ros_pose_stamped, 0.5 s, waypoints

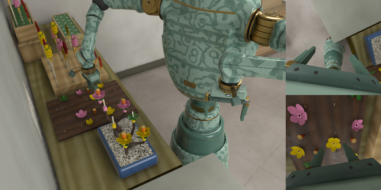R 299 -474 63, 0 1 -100, -28 -96 -1, 61. L 294 222 261, 0 0 -100, 41 -91 0, 110. Base. Camera 1011 473 949, -59 -51 -63, -62 79 -6
right_pose: {position: {x: 0.2992, y: -0.4742, z: 0.0634}, orientation: {x: -0.990, y: 0.143, z: 0.000, w: 0.005}}
right_gripper: {position: 0.0605}
left_pose: {position: {x: 0.2939, y: 0.2215, z: 0.2611}, orientation: {x: -0.978, y: -0.210, z: 0.000, w: 0.002}}
left_gripper: {position: 0.1100}
base: {forward: 0.0000, left: 0.0000, turn_left: 0.000}

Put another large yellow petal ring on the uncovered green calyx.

right_pose: {position: {x: 0.3003, y: -0.4743, z: 0.0320}, orientation: {x: -0.990, y: 0.139, z: 0.001, w: 0.005}}
left_pose: {position: {x: 0.2939, y: 0.2217, z: 0.2610}, orientation: {x: -0.978, y: -0.210, z: 0.001, w: 0.002}}
base: {forward: 0.0003, left: 0.0001, turn_left: 0.000}
